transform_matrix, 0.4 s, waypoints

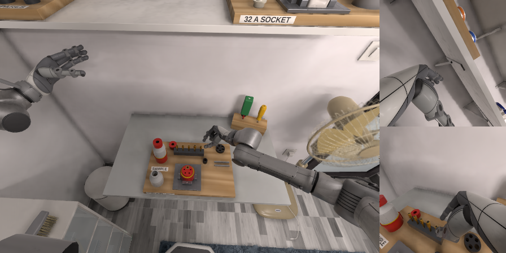R 610 -15 127, -14 60 -79, 97 23 0, 9, tips 16 32 134, 16 68 136, 7 47 80, -11 44 71. L 584 396 541, 43 -90 10, -90 -43 -3, 104, tips 9 10 133, 25 -112 135, 7 -113 135, -11 -113 131. Camera 132 10 818, 64 7 -77, 11 -99 0
right matrix: -0.179 0.973 -0.144 0.610 0.770 0.229 0.596 -0.015 0.613 -0.004 -0.790 0.127; gripper: 0.009; thumb: 0.016 0.032 0.134; index: 0.016 0.068 0.136; middle: 0.007 0.047 0.080; ring: -0.011 0.044 0.071
left matrix: -0.072 -0.901 0.429 0.584 0.076 -0.434 -0.898 0.396 0.994 -0.032 0.100 0.541; gripper: 0.104; thumb: 0.009 0.010 0.133; index: 0.025 -0.112 0.135; middle: 0.007 -0.113 0.135; ring: -0.011 -0.113 0.131

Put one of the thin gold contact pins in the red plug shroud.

right matrix: -0.179 0.973 -0.144 0.607 0.770 0.229 0.596 0.001 0.613 -0.004 -0.790 0.096; thumb: 0.015 0.032 0.134; index: 0.016 0.069 0.135; ring: -0.011 0.044 0.072
left matrix: -0.073 -0.901 0.429 0.584 0.075 -0.433 -0.898 0.396 0.994 -0.033 0.099 0.541
